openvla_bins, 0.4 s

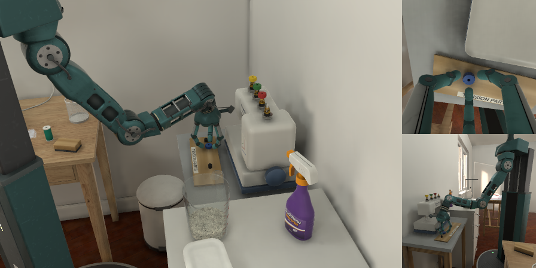R 28 32 1588, 5 85 53, -19 53 -83, 37, tips 0 -27 152, 24 14 152, -23 13 152. Base. Camera 909, -5 -84 -53

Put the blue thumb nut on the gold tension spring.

128 133 131 128 128 128 62 128 128 128 127 127 128 128 128 128 128 128 128
